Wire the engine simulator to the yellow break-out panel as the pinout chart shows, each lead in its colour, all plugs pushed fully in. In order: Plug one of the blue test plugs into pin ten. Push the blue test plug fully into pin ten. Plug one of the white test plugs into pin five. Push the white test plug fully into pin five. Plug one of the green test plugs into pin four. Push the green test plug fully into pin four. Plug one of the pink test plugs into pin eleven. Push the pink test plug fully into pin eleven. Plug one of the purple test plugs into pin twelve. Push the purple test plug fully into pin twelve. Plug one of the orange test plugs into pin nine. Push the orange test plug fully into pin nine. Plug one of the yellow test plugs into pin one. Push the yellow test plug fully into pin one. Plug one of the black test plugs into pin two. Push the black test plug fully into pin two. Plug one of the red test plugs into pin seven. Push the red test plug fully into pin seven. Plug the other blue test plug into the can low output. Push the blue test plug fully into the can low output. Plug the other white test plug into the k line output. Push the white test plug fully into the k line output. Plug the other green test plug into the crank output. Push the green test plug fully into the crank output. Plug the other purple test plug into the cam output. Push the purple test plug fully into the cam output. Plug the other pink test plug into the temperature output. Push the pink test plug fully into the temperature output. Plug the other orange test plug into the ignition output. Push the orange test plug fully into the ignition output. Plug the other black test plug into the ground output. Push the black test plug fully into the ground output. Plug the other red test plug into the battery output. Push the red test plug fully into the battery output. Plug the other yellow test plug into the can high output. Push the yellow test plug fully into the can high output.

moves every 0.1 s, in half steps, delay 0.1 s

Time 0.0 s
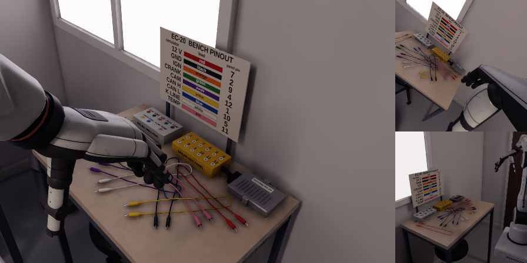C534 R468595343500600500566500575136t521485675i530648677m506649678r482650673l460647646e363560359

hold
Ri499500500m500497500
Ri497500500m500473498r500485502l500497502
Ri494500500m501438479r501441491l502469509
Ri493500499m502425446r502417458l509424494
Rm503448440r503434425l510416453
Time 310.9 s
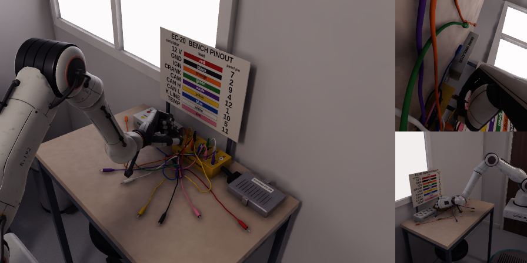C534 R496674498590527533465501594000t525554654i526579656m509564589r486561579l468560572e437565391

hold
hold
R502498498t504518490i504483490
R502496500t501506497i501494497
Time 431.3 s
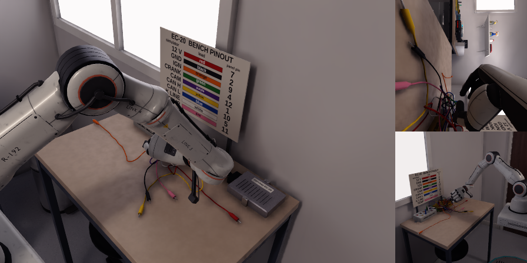C534 R484669469493557582403476509004t525548655i526585657m509562605r486557593l469555585e457564380

R508500470461460479500
R509500472459464479500
R506500477459468477500
R504500479456468474500
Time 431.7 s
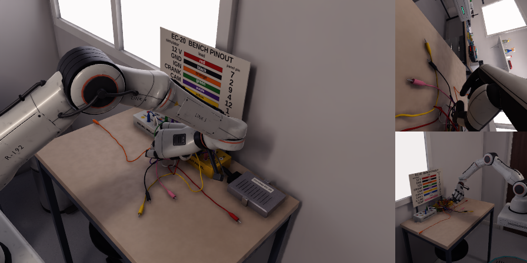C534 R485671460482581556402491481004t525548655i526585657m509562605r486557593l469555585e455566386

R502500479456468472500
R500502478456470472500
R499506476456470472500
R499512476454472472500
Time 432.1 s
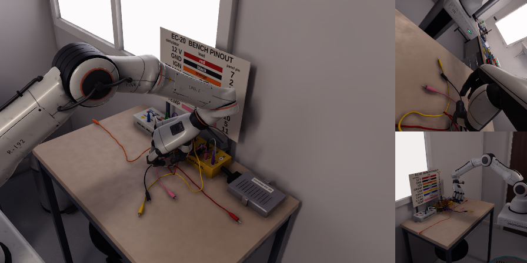C534 R486672454488595528407500463004t525548655i526585657m509562605r486557593l469555585e451567392

R499518476454474472500
R497524474454474472500
R497524476461478475500
R498522478465482478500
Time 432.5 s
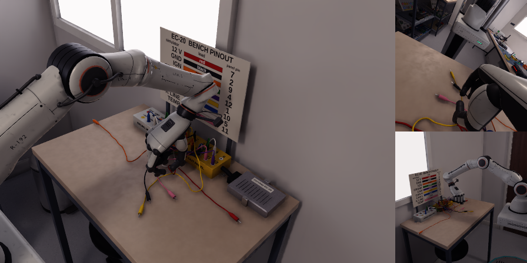C534 R487677447508599492418502442004t525548655i526585657m509562605r486557593l469555585e443573404

R499514484475488485500
R498508490484492491500
R499504494493496495500
hold
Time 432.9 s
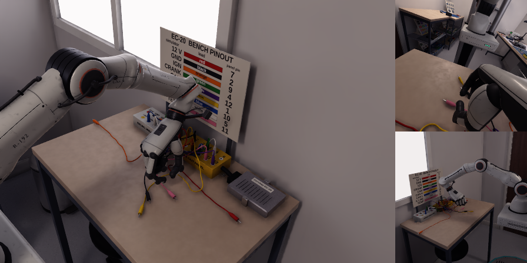C534 R487680443519595477423500436004t525548655i526585657m509562605r486557593l469555585e441576408

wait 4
R498498498
hold
hold
hold
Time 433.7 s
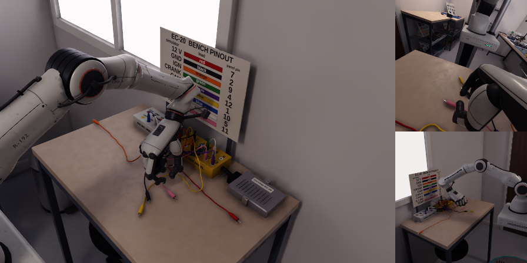C534 R487680443520595476424500436004t525548655i526585657m509562605r486557593l469555585e441576408

R503508495
R505520493500502500500
R508534488
R510542486500502500500
R508540486500502500500
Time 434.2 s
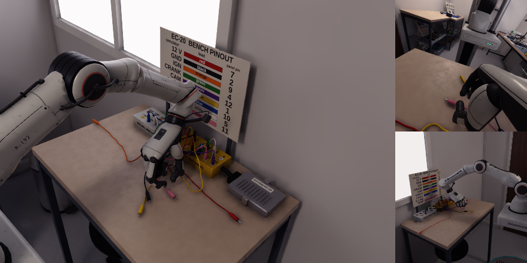C534 R488686442519595476423500436004t525548655i526585657m509562605r486557593l469555585e443580409

R506530491
R505520493
R503512495
R501510496
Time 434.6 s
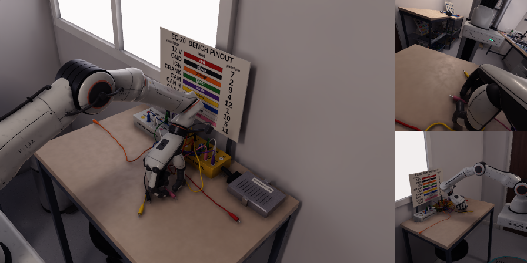C534 R490692440519595476422499437004t525548655i526585657m509562605r486557593l469555585e444583409

R499508496
hold
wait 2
Rt500504500i500495500
hold
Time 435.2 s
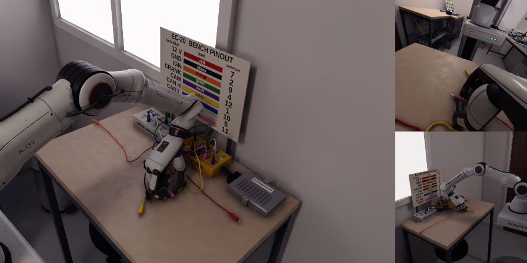C534 R490693440520595476422500437003t525548654i526585657m509562605r486557593l469555585e445583409

Ri500495500
Rt499503500i500495500
Rt500503499i501496498m500500499l501500499
R500504498t501512494i502488493m500500496r500501497l501501497
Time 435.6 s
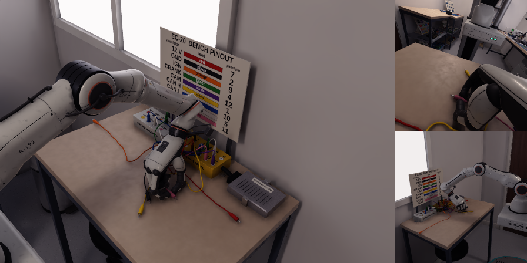C534 R490693440520595476422500437000t525552654i526580657m509561605r486557593l469555585e445583409

Rt503521488i505480487m500499495r500500496l501501496
Rt503522487i505479486m500500495r500500496l501501496
Rt503524488i505478487m500500495r500500496l501501496
Rm500500495r500501496l501501497
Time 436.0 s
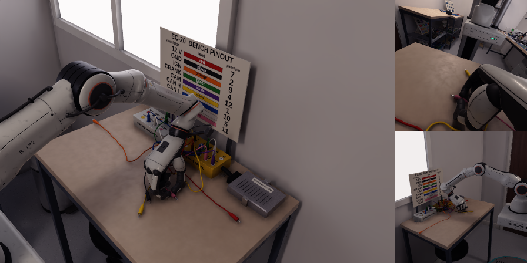C534 R490693440520595476422500437000t525554653i526578655m509561599r486557589l470557580e445584409

Rm500500496r500501496l500501497
Rt503523487i505478486m500500496r500501496l500500497
Rm500500496r500501496l500501497
hold
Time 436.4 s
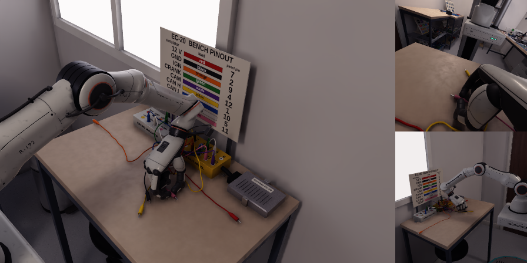C534 R490693440520595476422500437000t525554654i526578656m510561594r486558584l470558576e445584409

Rm500501497r499501497l500501497
hold
Rm500502498r499502498l500501498
R498498498
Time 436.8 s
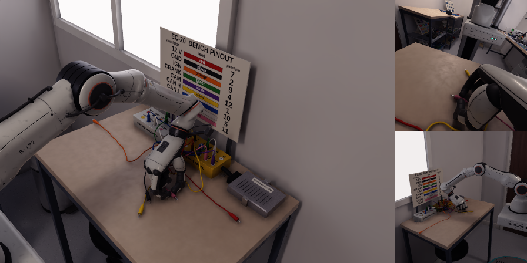C534 R490693440519595476422500437000t525554654i526578656m510563589r485560580l469560572e445584409

R500490498
R498476500504502499500t503522488i504479487r500502499
R496458503508504500500t502518490i503483490m500501498r500502498l500500499
R491442506513506502500t501514493i502487493m500501497r500502497l500501498
R486430513517510503500t501511494i500489494r500501498
